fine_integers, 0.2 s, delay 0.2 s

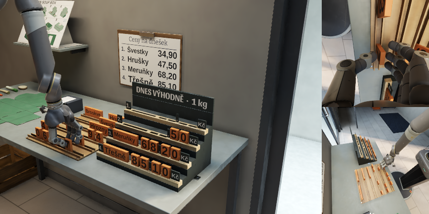R 432 -82 913, 16 8 -98, 96 23 17, 20, tips 0 -7 173, 30 39 178, 0 36 178, -30 37 178. Camera -56 -1275 1517, 61 71 -34, 76 -65 0
43188,-8173,91255,18840,24022,2431,2036,0,-731,17317,3034,3877,17779,0,3634,17797,-3034,3719,17848

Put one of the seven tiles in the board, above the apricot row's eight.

43189,-8167,91264,18842,24020,2433,837,0,58,16932,3034,3833,17839,0,3158,17875,-3034,3689,17842
